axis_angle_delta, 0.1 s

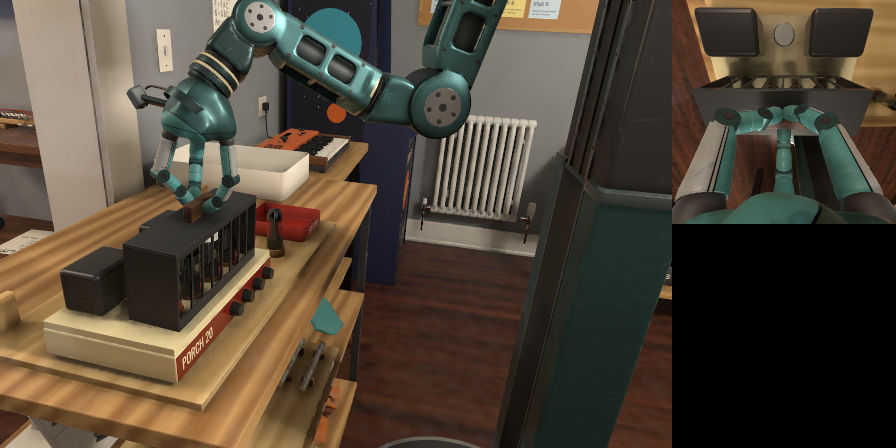R 460 165 1001, 14 -1 -99, -55 -83 -7, 9, tips 0 -10 146, 6 3 152, -18 10 153. Base. Camera 162 743 1223, 16 -92 -37, -98 -19 5

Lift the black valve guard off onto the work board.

position: 0.4 0.0 0.9; rotation: 0.05 1.00 0.00 7.0; gripper: 0.9; thumb: 0.0 0.6 -0.3; index: -2.5 -1.4 -2.0; middle: 3.0 -1.6 -1.9
base: 0.0 0.0 0.0
